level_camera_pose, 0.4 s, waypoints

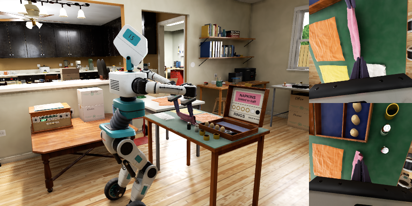R 305 485 1707, 23 96 13, -83 27 -49, 2. L 207 485 1870, 23 96 13, -83 27 -49, 2. Base. Camera 578, 0 21 98, 100 2 0
R576621677523596513417527451002 L552621717523596513417527451002 B500500500

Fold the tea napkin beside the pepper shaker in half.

R571626673531593519420537452003 L546626714531593519420536453003
